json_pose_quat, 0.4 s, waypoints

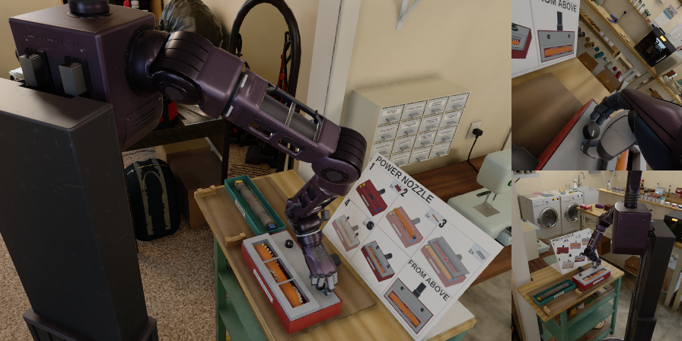R 214 -431 72, 0 0 -100, -61 -79 0, 31, tips 13 17 104, 20 61 105, 6 61 105, -8 34 56, -18 33 50. Base. Camera -481 -496 854, 78 29 -56, 37 -93 4
{"arm": {"position": [0.214, -0.431, 0.072], "rotation": [0.001, -0.947, 0.321, 0.000], "gripper": 0.031, "thumb": [0.013, 0.017, 0.104], "index": [0.020, 0.061, 0.105], "middle": [0.006, 0.061, 0.105], "ring": [-0.008, 0.034, 0.056], "little": [-0.018, 0.033, 0.050]}, "base": [0.000, 0.000, 0.000]}

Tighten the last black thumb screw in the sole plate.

{"arm": {"position": [0.214, -0.431, 0.071], "rotation": [0.002, -0.975, 0.220, 0.001], "thumb": [0.012, 0.018, 0.104], "middle": [0.006, 0.060, 0.105], "ring": [-0.008, 0.034, 0.055]}}
